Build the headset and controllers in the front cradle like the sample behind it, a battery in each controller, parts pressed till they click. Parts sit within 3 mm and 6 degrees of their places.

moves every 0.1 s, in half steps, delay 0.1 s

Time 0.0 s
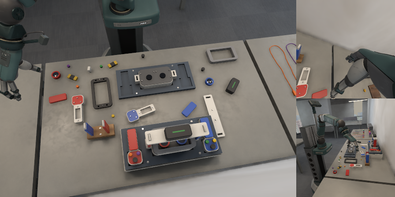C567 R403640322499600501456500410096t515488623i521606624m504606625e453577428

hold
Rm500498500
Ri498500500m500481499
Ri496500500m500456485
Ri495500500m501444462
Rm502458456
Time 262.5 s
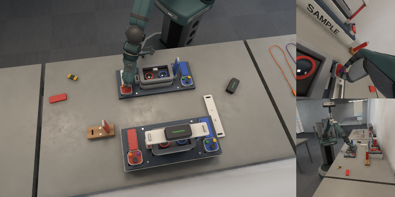C567 R483692349485599500481497402003t515534624i516558625m507545563e519588444

R500498500500500500500
R499500502
R499504502501498503500
R499508502501496503500
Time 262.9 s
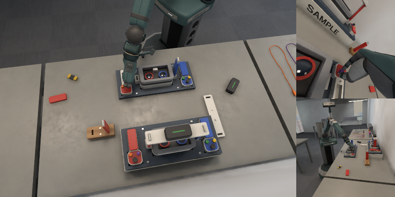C567 R483692350485599500481497402003t515534624i516558625m507545563e519588444

R499508502
R499508502
R499508502
R500508500
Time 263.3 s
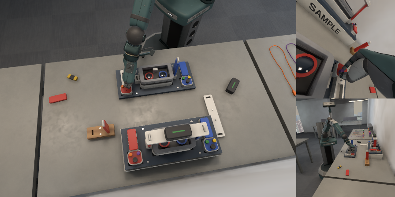C567 R483694350484599500482497402003t515534624i516558625m507545563e519589444

R500508500
R500506500
hold
hold
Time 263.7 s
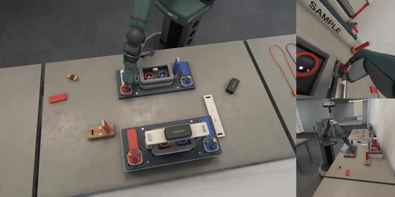C567 R483695350484599500482497402003t515534624i516558625m507545563e519589443

Rt500506498i501494498
Rt500502499i500498499
R500498500t500499500i500501500
R500496500t501497500i500503500
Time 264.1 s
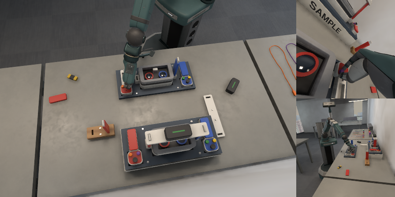C567 R483695350484599500482497402005t514532624i516559625m507545563e519589443

R500486500t500495500i499505500
R500476500t500495500i499507500m500500503
R499480502t500497500i499505500m500498507
Rt501499500m500497506
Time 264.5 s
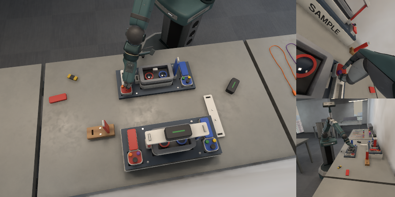C567 R483692350484599500482497402012t514528624i515565625m507545566e519588445

R500500500m500499506
Rm499501504
R501500503t500494500i500506500m499501504
R503498514506502496500t500490500i500511500
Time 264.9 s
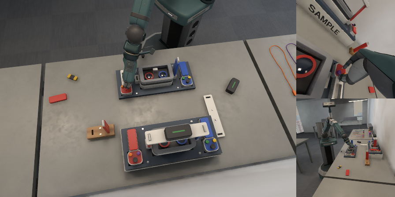C567 R483692350484599500482497402013t515527624i515567625m506544572e520588445

R505498524511502494500m500500502
R506498526514502493500t500494500
R505498524514502493500
R503498519509502495500
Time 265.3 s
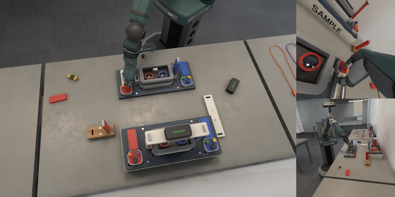C567 R485691356489599510480508402027t515518624i515577625m506544574e520586446

R502502512505502498500
R500508506
R499514502
R502526505
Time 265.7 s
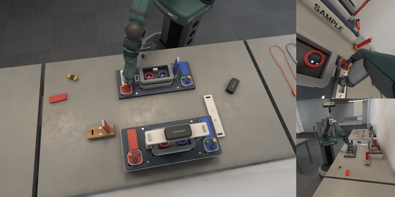C567 R485692357489599511480509402027t515517624i515576625m506544574e520586447

R503544510
R502552512
R501556513i501501501
R500540511
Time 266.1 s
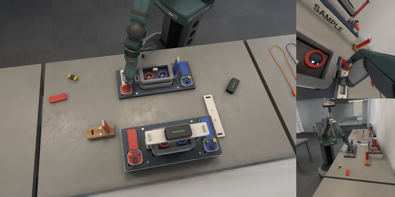C567 R485693357488599506480503402027t515517624i514575623m506544574e520586446

R499520508i502502503
R497504503
R496492500
R496492498i502501501
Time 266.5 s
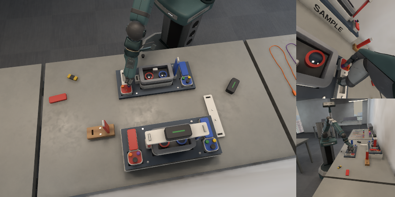C567 R485692357489599510480507402028t515517624i515577626m506544574e520586447

R498494499
R500498500503500499500i500499499
Ri499499499
R499500497500500500500t500506500i499492499
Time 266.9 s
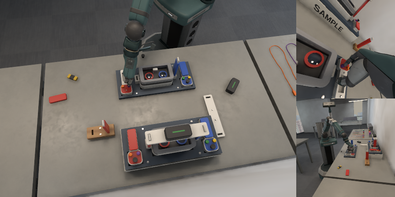C567 R485691357490599512480509403027t515517624i516576626m506544574e520586447

R496504488495500502500t500511500i499489500
R495508476487498505500t501511498i501489498m500500499
R495508470484498507500t500503500i500496500m500500501
R494506472484498507500t500501500i500499500m500500501
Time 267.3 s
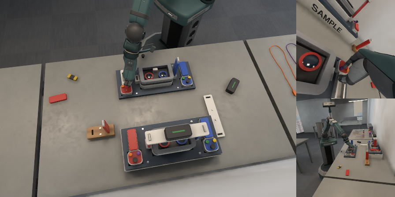C567 R484693352487599505480502402012t516527623i516565625m506544573e520587445

R497510481t501514497i502485496m500500499
R499512493t500502500i500499500m500500501
R501512498497500501500t501510498i501490497m500500499
R500510500t499494502i498508502m500500501
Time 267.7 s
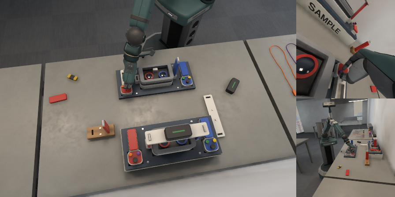C567 R483695350485599500481497402003t516533623i516560624m506544574e519589443

hold
Rt499493502i498508502
Rt500497501i500503501
Rt500499500i500501500
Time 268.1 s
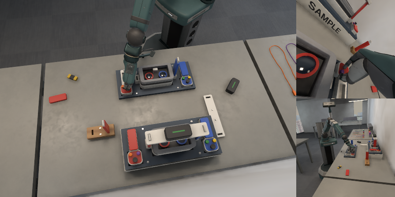C567 R483695350485599500481497402012t515528625i515565625m506544575e519589443

Rt500508500i500495500
R500502500t500507500i500495500
Rt500506500i500495500
R500502500t501501499i501494500
R500502500i501495500
